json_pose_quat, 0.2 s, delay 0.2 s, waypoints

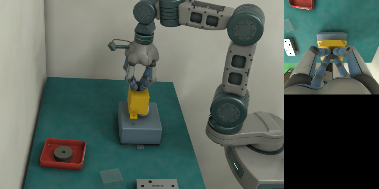R 503 -105 204, 0 0 -100, -71 -70 0, 17, tips 0 -17 157, 18 0 157, 0 19 158, -18 0 158. Base. Camera 681 956 870, -15 -82 -55, -99 11 11
{"arm": {"position": [0.503, -0.105, 0.204], "rotation": [0.001, 0.922, -0.387, -0.001], "gripper": 0.017, "thumb": [0.000, -0.017, 0.157], "index": [0.018, 0.000, 0.157], "middle": [0.000, 0.019, 0.158], "ring": [-0.018, 0.000, 0.158]}, "base": [0.000, 0.000, 0.000]}

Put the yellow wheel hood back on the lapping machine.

{"arm": {"position": [0.504, -0.105, 0.195], "rotation": [0.000, 0.922, -0.387, -0.001], "gripper": 0.002, "thumb": [0.000, -0.002, 0.149], "index": [0.000, 0.001, 0.147], "middle": [0.002, -0.005, 0.144], "ring": [0.006, 0.000, 0.144]}, "base": [0.001, 0.000, 0.000]}
